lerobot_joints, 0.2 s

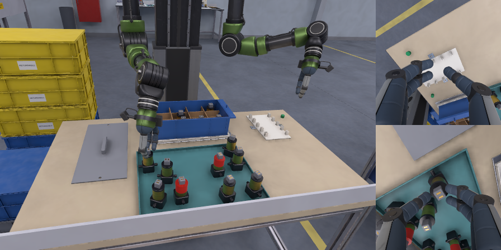R joints -9 2 92 -21 -62 -145, 526 -186 91, -4 0 -100, -93 37 4, 25, tips 0 -22 146, 12 20 146, -12 20 146. L joints 54 -5 115 41 -103 107, 341 460 190, 0 0 -100, 85 -53 0, 17, tips 0 18 146, 12 -17 147, -12 -16 146. Torso joints 844. Base. Camera 1145 -202 561, -83 19 -52, 19 98 5
{"right_j1.pos": -8.8, "right_j2.pos": 1.6, "right_j3.pos": 92.3, "right_j4.pos": -21.0, "right_j5.pos": -61.9, "right_j6.pos": -145.2, "right_grip.pos": 20, "right_thumb_x.pos": 0.0, "right_thumb_y.pos": -21.7, "right_thumb_z.pos": 145.7, "right_index_x.pos": 11.5, "right_index_y.pos": 20.3, "right_index_z.pos": 146.4, "right_middle_x.pos": -11.5, "right_middle_y.pos": 20.3, "right_middle_z.pos": 146.4, "left_j1.pos": 54.0, "left_j2.pos": -4.9, "left_j3.pos": 115.4, "left_j4.pos": 41.0, "left_j5.pos": -102.8, "left_j6.pos": 106.5, "left_grip.pos": 14, "left_thumb_x.pos": 0.0, "left_thumb_y.pos": 17.7, "left_thumb_z.pos": 145.8, "left_index_x.pos": 11.5, "left_index_y.pos": -17.2, "left_index_z.pos": 146.9, "left_middle_x.pos": -11.5, "left_middle_y.pos": -16.3, "left_middle_z.pos": 146.2, "t1.pos": 843.9, "forward.pos": 0.0, "left.pos": 0.0, "turn_left.pos": 0.0}

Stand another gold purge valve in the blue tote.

{"right_j1.pos": -8.8, "right_j2.pos": 1.5, "right_j3.pos": 92.4, "right_j4.pos": -21.0, "right_j5.pos": -61.9, "right_j6.pos": -145.2, "right_grip.pos": 13, "right_thumb_x.pos": 0.0, "right_thumb_y.pos": -16.8, "right_thumb_z.pos": 145.7, "right_index_x.pos": 11.5, "right_index_y.pos": 16.4, "right_index_z.pos": 146.4, "right_middle_x.pos": -11.5, "right_middle_y.pos": 16.4, "right_middle_z.pos": 146.4, "left_j1.pos": 54.0, "left_j2.pos": -4.9, "left_j3.pos": 115.4, "left_j4.pos": 41.0, "left_j5.pos": -102.8, "left_j6.pos": 106.5, "left_grip.pos": 13, "left_thumb_x.pos": 0.0, "left_thumb_y.pos": 17.6, "left_thumb_z.pos": 145.8, "left_index_x.pos": 11.5, "left_index_y.pos": -17.3, "left_index_z.pos": 146.7, "left_middle_x.pos": -11.5, "left_middle_y.pos": -16.4, "left_middle_z.pos": 146.2, "t1.pos": 843.9, "forward.pos": 0.0, "left.pos": -0.2, "turn_left.pos": 0.0}
